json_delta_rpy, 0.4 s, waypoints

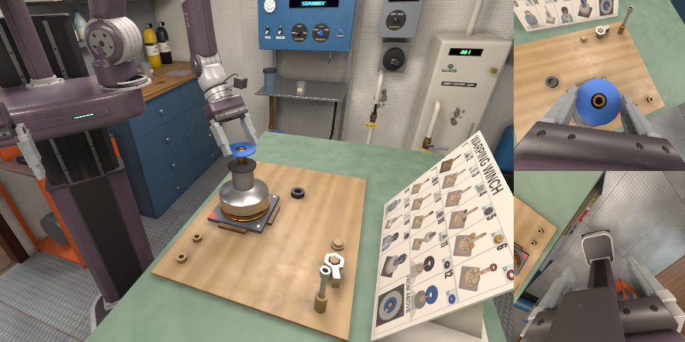R 344 -67 292, 0 0 -100, 0 -100 0, 94. L 325 390 217, 57 9 -82, 16 -99 0, 72. Base. Camera 910 112 548, -74 41 -53, 50 87 -3

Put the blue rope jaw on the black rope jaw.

{"right": {"position": {"x": -0.1, "y": -0.2, "z": 0.0}, "rotation": {"roll": 0.1, "pitch": 0.0, "yaw": 0.0}}, "left": {"position": {"x": -0.1, "y": -0.5, "z": -6.1}, "rotation": {"roll": 0.1, "pitch": 0.0, "yaw": 0.1}, "grip": 0.67}, "base": {"forward": 0.1, "left": 0.0, "turn_left": 0.0}}
